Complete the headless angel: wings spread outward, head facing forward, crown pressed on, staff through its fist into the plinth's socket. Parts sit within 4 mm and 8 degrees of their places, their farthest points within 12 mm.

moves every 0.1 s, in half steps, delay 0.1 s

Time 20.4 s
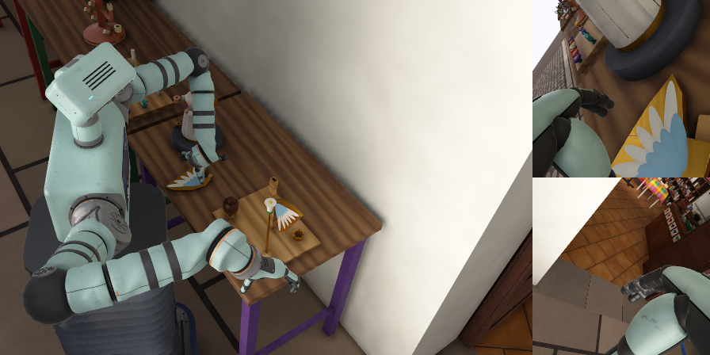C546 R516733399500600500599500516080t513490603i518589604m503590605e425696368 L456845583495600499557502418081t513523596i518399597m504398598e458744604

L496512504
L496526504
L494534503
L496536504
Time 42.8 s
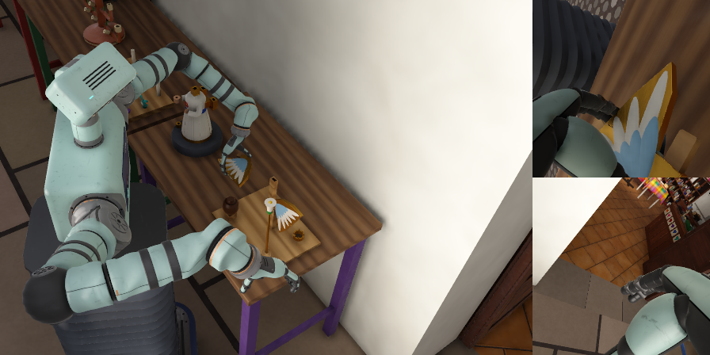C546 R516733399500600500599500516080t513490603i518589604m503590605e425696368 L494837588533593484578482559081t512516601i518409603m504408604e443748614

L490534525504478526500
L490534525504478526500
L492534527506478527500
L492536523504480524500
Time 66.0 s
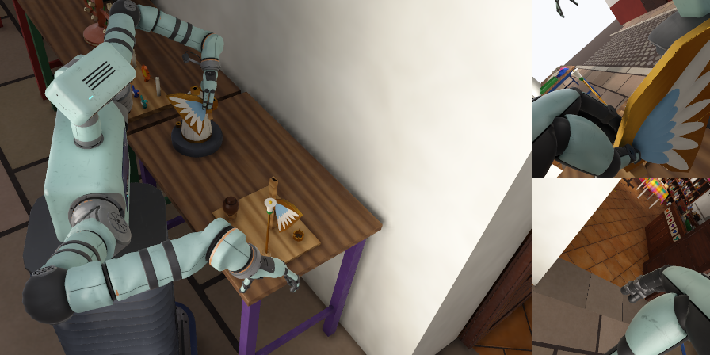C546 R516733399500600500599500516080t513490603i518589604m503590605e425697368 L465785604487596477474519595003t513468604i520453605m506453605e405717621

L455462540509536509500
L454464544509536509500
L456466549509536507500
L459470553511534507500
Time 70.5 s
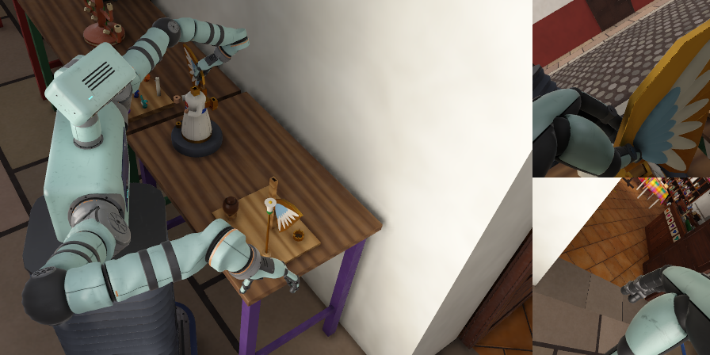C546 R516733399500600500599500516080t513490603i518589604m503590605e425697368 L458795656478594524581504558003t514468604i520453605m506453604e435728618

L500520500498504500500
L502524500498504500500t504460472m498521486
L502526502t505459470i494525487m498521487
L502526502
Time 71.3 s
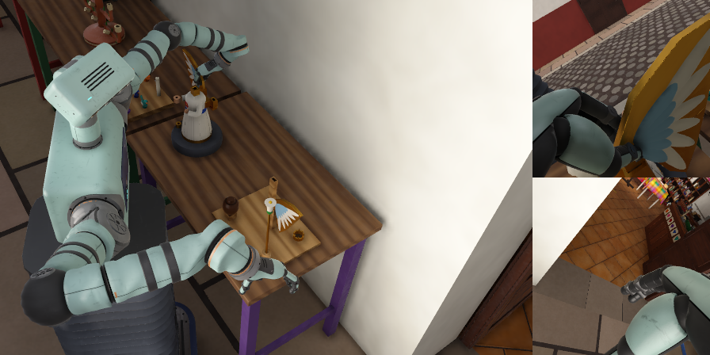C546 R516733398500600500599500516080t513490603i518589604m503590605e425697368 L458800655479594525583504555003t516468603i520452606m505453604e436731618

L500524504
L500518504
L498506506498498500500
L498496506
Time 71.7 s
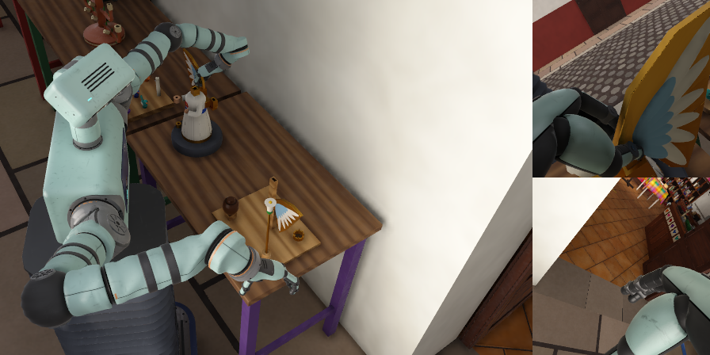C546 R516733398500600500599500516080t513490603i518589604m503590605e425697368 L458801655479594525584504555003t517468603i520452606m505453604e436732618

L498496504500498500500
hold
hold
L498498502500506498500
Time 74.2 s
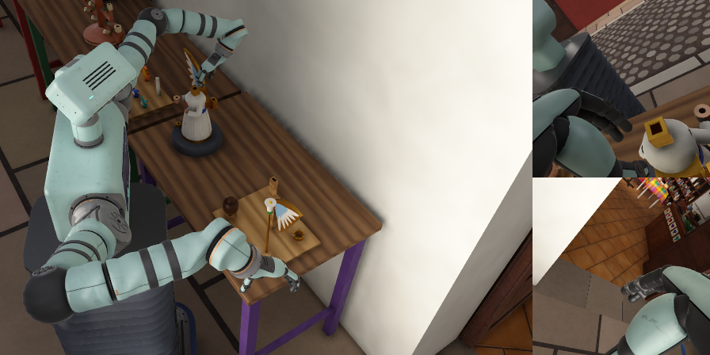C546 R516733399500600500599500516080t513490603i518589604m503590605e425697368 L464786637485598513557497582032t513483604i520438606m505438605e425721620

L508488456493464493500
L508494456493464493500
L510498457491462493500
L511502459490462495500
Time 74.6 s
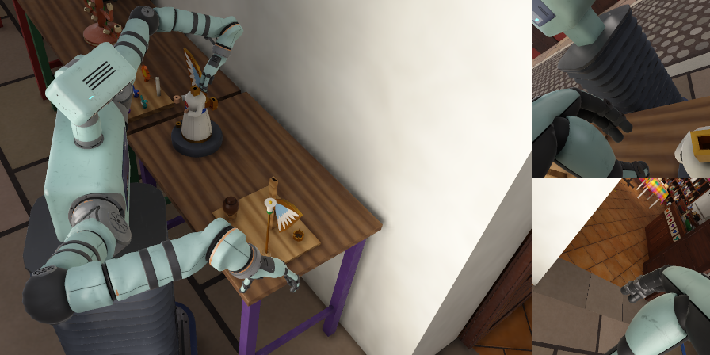C546 R516733399500600500599500516080t513490603i518589604m503590605e425697368 L466784627488599505532499595032t513483604i520438606m505438605e418721621

L511506459490462495500
L509510459490462495500
L511512459490462497500
L513516459488462499500
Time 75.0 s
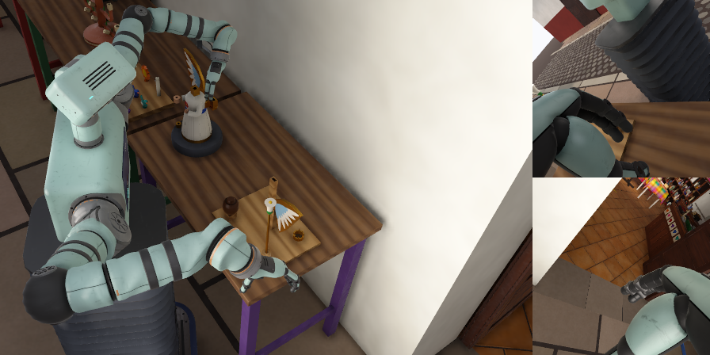C546 R516733399500600500599500516080t513490603i518589604m503590605e425697368 L469786618491599495504506600032t513483604i520438606m505438605e413721622

L513520459488464499500
L516524457490464501500
L518526457490462501500
L520526455490462501500
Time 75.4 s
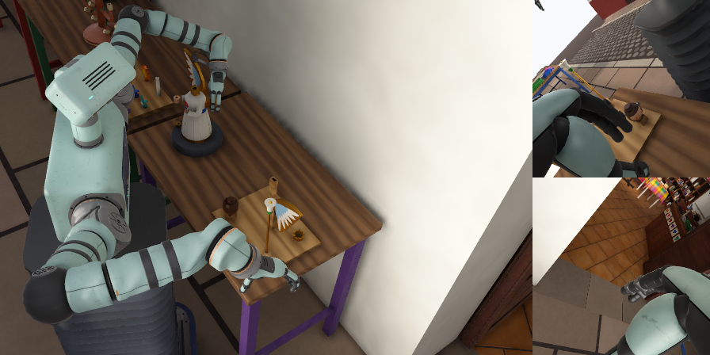C546 R516733399500600500599500516080t513490603i518589604m503590605e425697368 L473791609492598484476513596032t513483604i520438606m505438605e410722622

L522528454490462501500e500500500
L526528452490462501500
L532528449490464503500
L537530445490464503500
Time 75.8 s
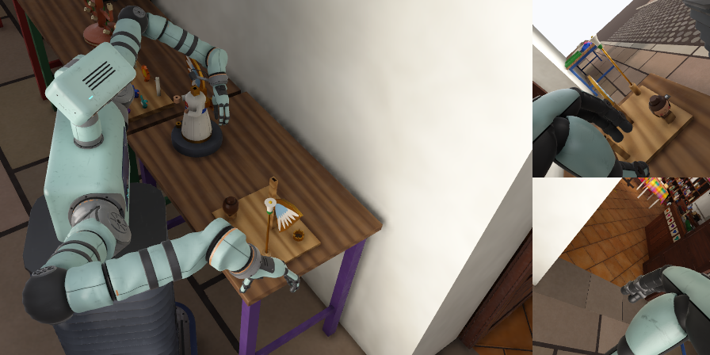C546 R516733399500600500599500516080t513490603i518589604m503590605e425697368 L479798598496597475450520584032t513483604i520438606m505438605e410722622

L543528441490464503500
L549526440490462503500
L551524438492462503500
L549520440492462501500
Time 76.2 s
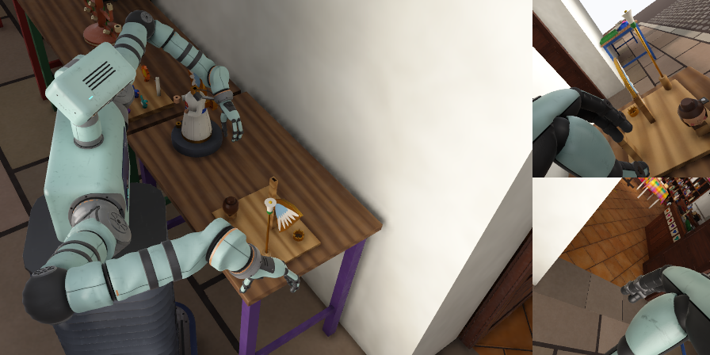C546 R516733399500600500599500516080t513490603i518589604m503590605e425697368 L489804585501594467428523565032t513483604i520438606m505438605e415726623

L549516442490462499500
L545514446492464499500
L540510449492464501500
L538506451492462501500
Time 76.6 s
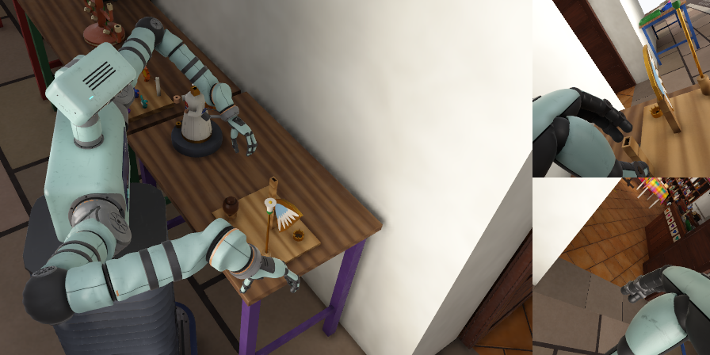C546 R516733399500600500599500516080t513490603i518589604m503590605e425697368 L500808572509592462413526541032t513483604i520438606m505438605e422731622

L536504453494462501500
L532504452496462504500
L532504454496462504500
L532502454498462506500
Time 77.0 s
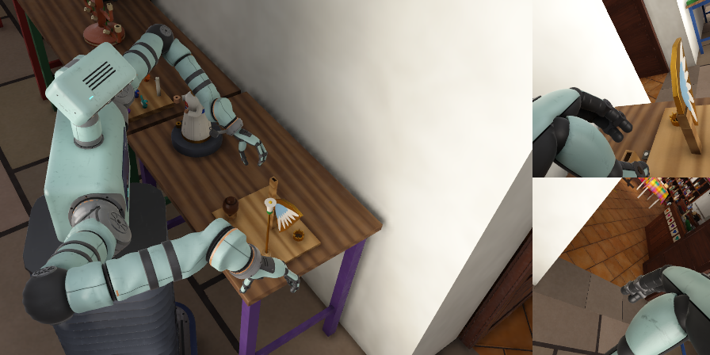C546 R516733399500600500599500516080t513490603i518589604m503590605e425697368 L509809562518590461404524513032t513483604i520438606m505438605e429736621

L530502454497464510500
L528500454499464512500
L528500454503464512500
L528500454505466514500
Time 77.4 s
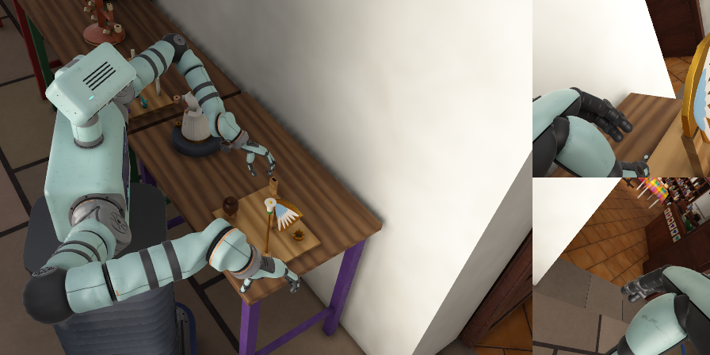C546 R516733399500600500599500516080t513490603i518589604m503590605e425697368 L516810552521591465402516485032t513483604i520438606m505438605e440740616

L526500454507466515500
L526500454507466515500
L526500456509466517500e574502436
L524500458511468517500
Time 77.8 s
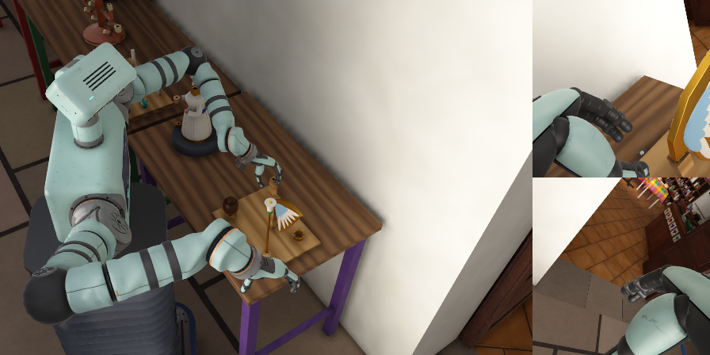C546 R516733399500600500599500516080t513490603i518589604m503590605e425697368 L522811542517595474408506461032t513483604i520438606m505438605e456744606

L521500460511472515500
L517498469507478511500
L510496481505484506500
L503498492
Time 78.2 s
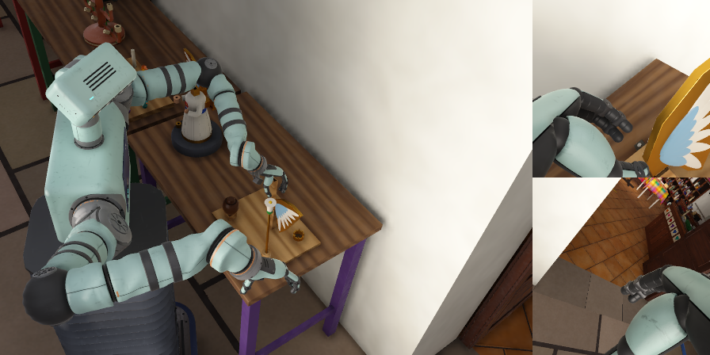C546 R516733398500600500599500516080t513490603i518589604m503590605e425696368 L527812534512598483417500444032t513483604i520438606m505438605e468744592

hold
hold
hold
hold
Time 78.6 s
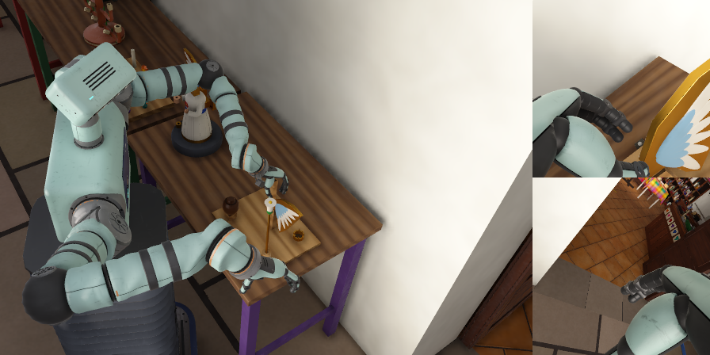C546 R516733399500600500599500516080t513490603i518589604m503590605e424696368 L527812533511598484418500442032t513483604i520438606m505438605e470744589

hold
L500514498t500496501i500506500m501505500
L502532496
L502536494t500496500i500507500m500505500
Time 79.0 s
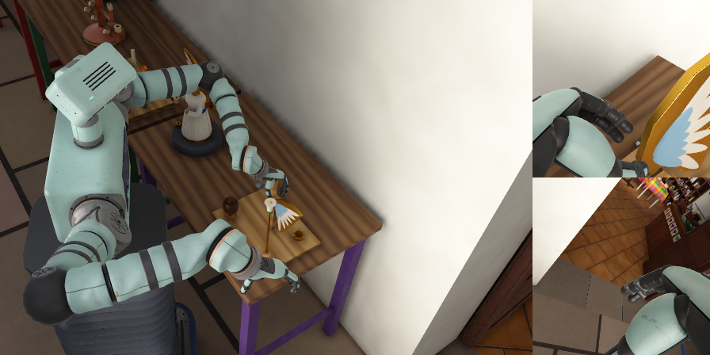C546 R516733399500600500599500516080t513490603i518589604m503590605e425696368 L527814533511598484418500442028t513481605i520441606m505441605e470745589

L500534496t500494500i500507500m500505500
L500524498i500506500m500505500
L500512498t500495500i500507500m500505500
Lt500495500i500507500m500505500
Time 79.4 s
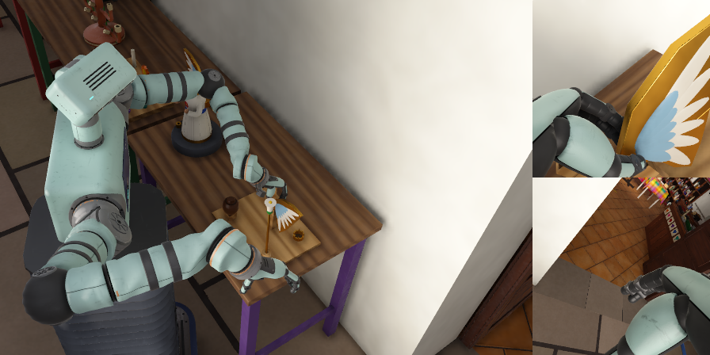C546 R516733399500600500599500516080t513490603i518589604m503590605e425696368 L528821532511598484418500442016t513476605i520449606m506447605e471750587

Lt500495500i500507500m500505500
L498498502t500495500m500506500
Lt500499500i500502499m500506500
Lt500497499i499503498m500502499
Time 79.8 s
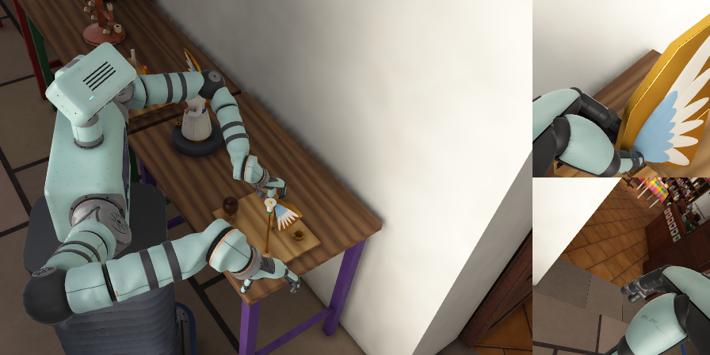C546 R516733399500600500599500516080t513490603i518589604m503590605e424696368 L528822532511598484418500442007t513472605i521453607m506452606e471751586

Lt502479492i497514495m499508495
Lt505462479i494521490m498516490
Lt508454466i492527485m498522485
hold
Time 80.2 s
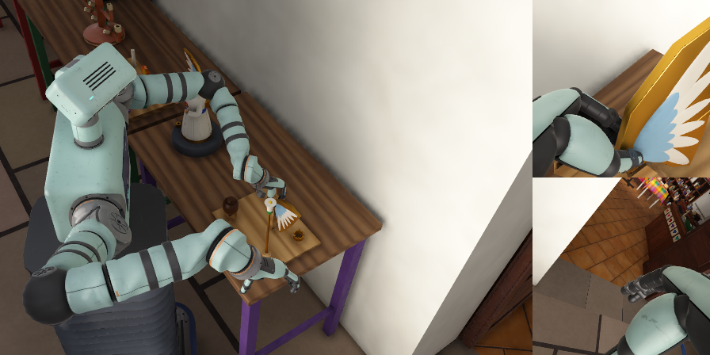C546 R516733399500600500599500516080t513490603i518589604m503590605e425696368 L528822532511598484418500442004t513471605i522455606m506454605e471751586

Lt508455467
L496494502i491527484
L496478502
L498456502e504468504
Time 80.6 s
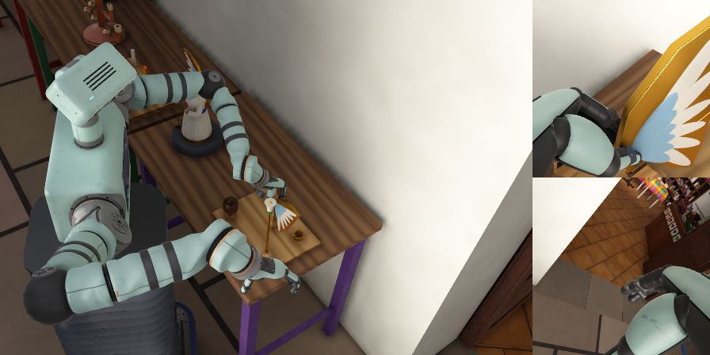C546 R516733399500600500599500516080t513490603i518589604m503590605e424696368 L528821532511598484418500442003t512470604i521455606m505454605e471751586

L496428502
L496406504500498500500
L493394511498498500500
L486396523
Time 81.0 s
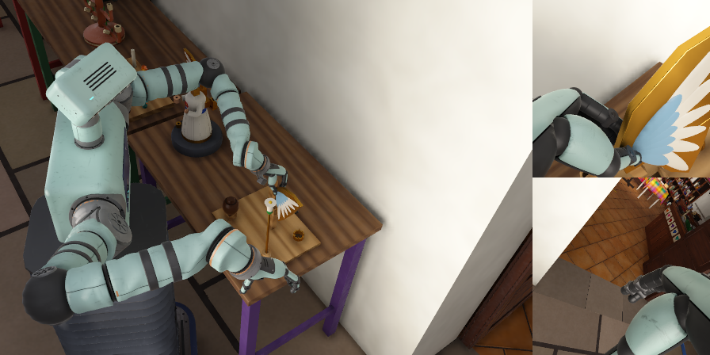C546 R516733399500600500599500516080t513490603i518589604m503590605e424696368 L528805532512598484419500442003t512470604i521455606m505454605e471741589

L474420552
L461448579498498500500
L452472594
L450486600e416480573
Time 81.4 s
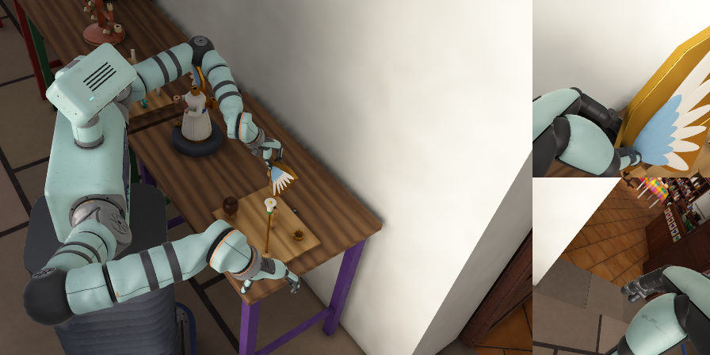C546 R516733398500600500599500516080t513490603i518589604m503590605e425697368 L522790545512598483419500441003t512470604i521455606m505454605e462730599

L449492602e408480567
L447494602498498500500e403482556
L448492600
L450492598
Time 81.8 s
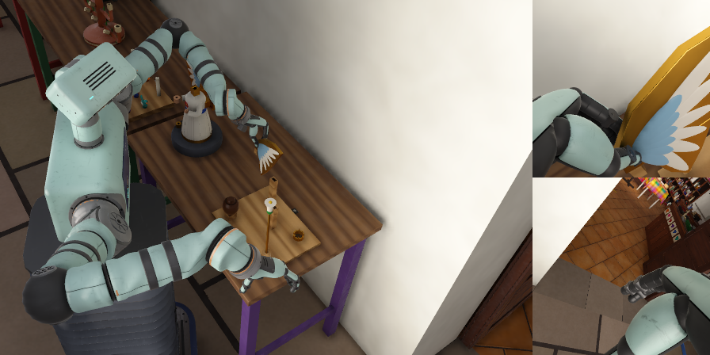C546 R516733399500600500599500516080t513490603i518589604m503590605e425697368 L511789567513597481420499440003t512470604i521455606m505454605e442726614

L450490598
L450492598498498500500
L450492598
L450492598
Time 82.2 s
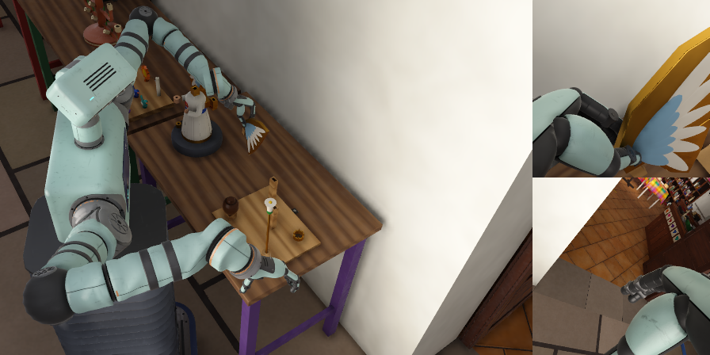C546 R516733399500600500599500516080t513490603i518589604m503590605e425697368 L500787589513597480420499440003t512470604i521455606m505454605e418722621

L450492598500498500500
L450492598
L448492598498498500500
L448494594
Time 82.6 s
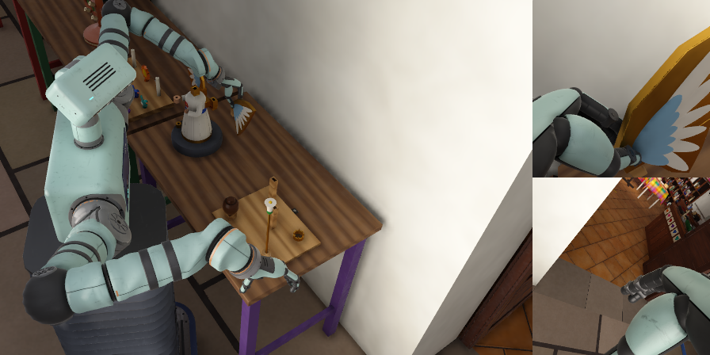C546 R516733399500600500599500516080t513490603i518589604m503590605e425697368 L489786610514597480421499439003t512470604i521455606m505454605e399716620

L445502588
L445510580
L455512560
L467510539
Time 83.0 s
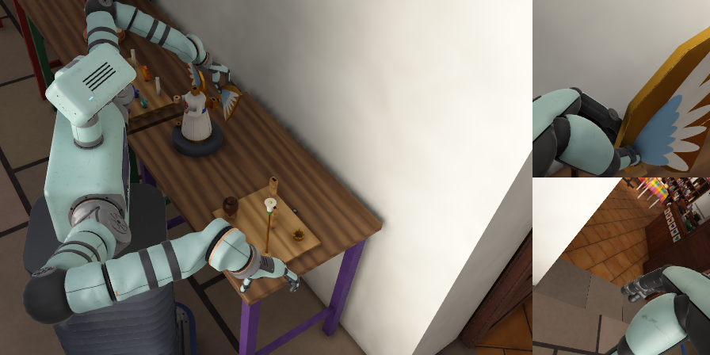C546 R516733399500600500599500516080t513490603i518589604m503590605e425697368 L478788629514597479421498439003t512470604i521455606m505454605e388712617

L482504519
Lt510456467i491528483
hold
hold
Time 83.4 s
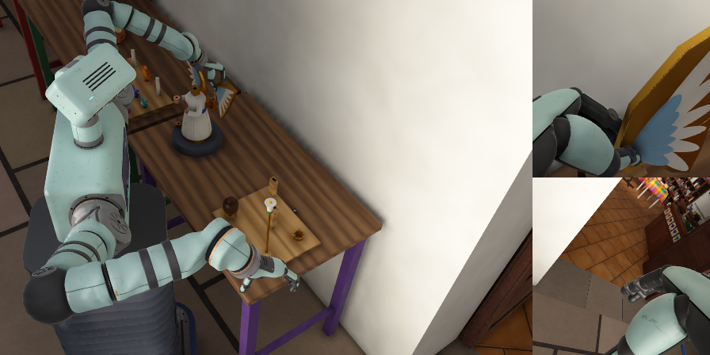C546 R516733399500600500599500516080t513490603i518589604m503590605e425697368 L475789633514597480421498439003t513470604i521455606m505454605e386711616

hold
hold
L500496496
hold
hold
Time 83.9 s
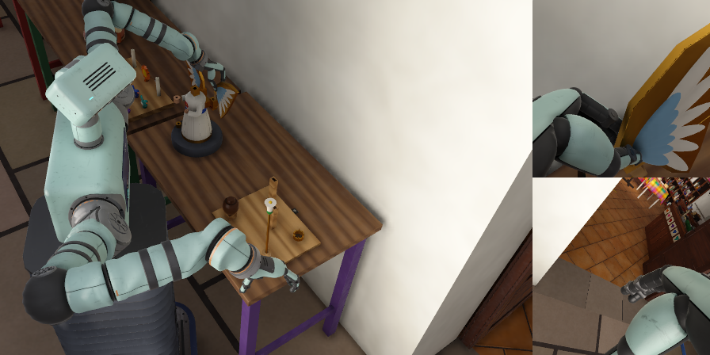C546 R516733399500600500599500516080t513490603i518589604m503590605e425697368 L475789633514597480421498439003t513470604i521455606m505454605e386711616

hold
L491502507499500494500
L485506517497500490500
L482506519495500492500
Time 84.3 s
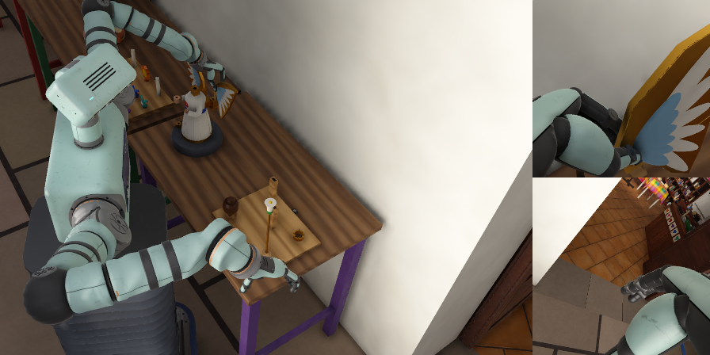C546 R516733399500600500599500516080t513490603i518589604m503590605e425697368 L474790634516596479421500439003t513470604i521455606m505454605e386711616

L485504517497500492500
L489502511499500494500
L493500507
L498502504
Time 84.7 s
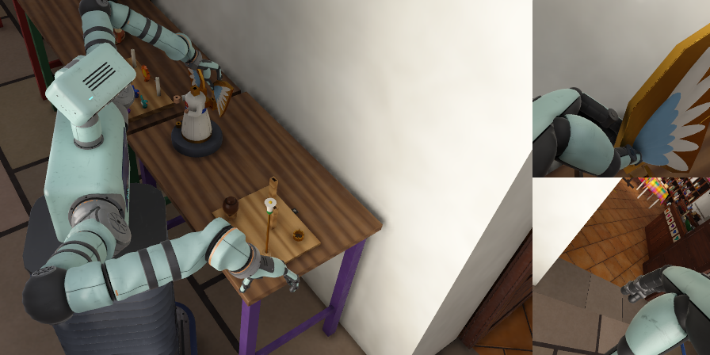C546 R516733399500600500599500516080t513490603i518589604m503590605e425697368 L471791637521595477421503439003t513470604i521455606m505454605e385711615

L500504498
L498506498
L498504498
L498504498
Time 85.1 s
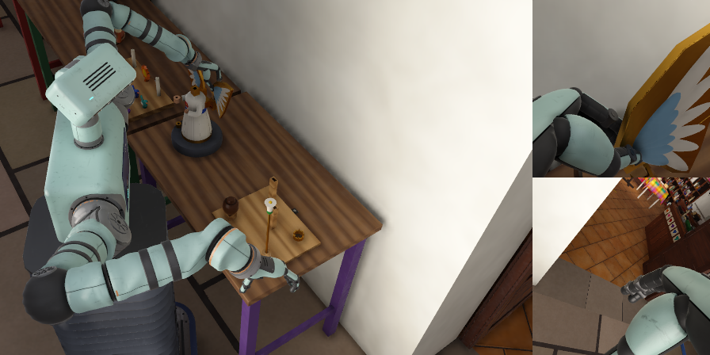C546 R516733399500600500599500516080t513490603i518589604m503590605e425697368 L471793637521595477421503439003t513470604i521455606m505454605e385711616

L500502498
L500500500
L498500500
hold
